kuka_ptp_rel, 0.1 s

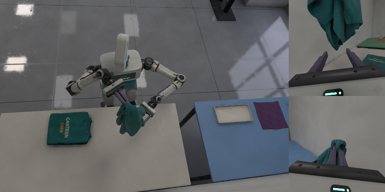R joints 127 30 -62 86 68 -69 40, 551 -70 1518, 90 42 -8, 42 -91 0, 7. L joints 85 52 -82 117 28 -10 -120, 549 1 1164, 57 -82 0, -82 -57 0, 80. Torso joints 328. Base. Camera 969 -224 2587, -39 22 -90, 26 96 12

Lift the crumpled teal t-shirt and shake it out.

R: PTP_REL {A1 0.07, A2 -0.06, A3 -0.01, A4 0.02, A5 -0.02, A6 -0.06, A7 0.06}
R: GRIP(5.7)
L: PTP_REL {A1 0.23, A2 -2.04, A3 -0.04, A4 -1.71, A5 -0.23, A6 -0.36, A7 0.12}
L: GRIP(77.0)
